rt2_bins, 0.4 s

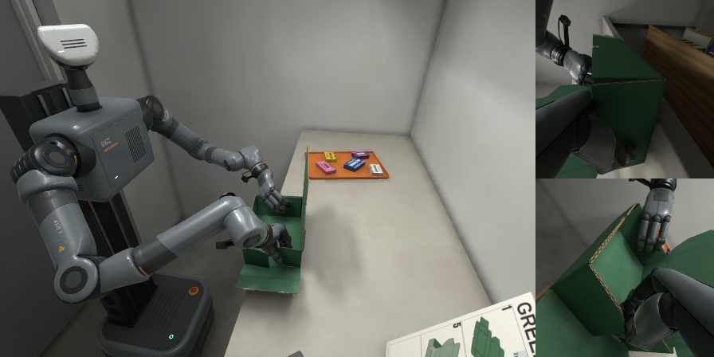R 638 -135 882, 36 0 -93, 4 100 1, 0, tips 15 37 123, 24 51 125, 6 51 123, -13 50 120. L 620 91 890, 78 0 -63, -6 100 -8, 17, tips 17 -36 123, 26 -71 124, 6 -68 125, -14 -64 120. Base. Camera 729 -674 1483, -18 83 -53, 98 20 -3

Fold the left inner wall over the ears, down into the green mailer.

0 128 128 128 128 128 128 255 128 128 128 128 128 128 128 128 128 128 128 128 134 132 128 128 128 123 196 128 135 130 128 123 129 128 123 129 128 124 129 128 128 128
